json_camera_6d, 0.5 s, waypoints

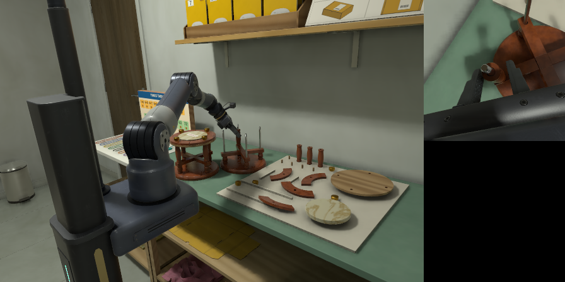R 135 -37 1540, 67 70 24, 2 31 -95, 39. Base. Camera 583, -7 -95 -31
{"arm": {"position": [0.135, -0.037, 1.540], "rotation": [0.740, -0.643, -0.199, 0.016, 0.312, -0.950], "gripper": 0.039}, "base": [0.000, 0.000, 0.000]}

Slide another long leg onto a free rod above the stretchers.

{"arm": {"position": [0.155, -0.135, 1.493], "rotation": [0.730, -0.661, -0.175, 0.050, 0.307, -0.951], "gripper": 0.039}, "base": [0.000, 0.000, 0.000]}
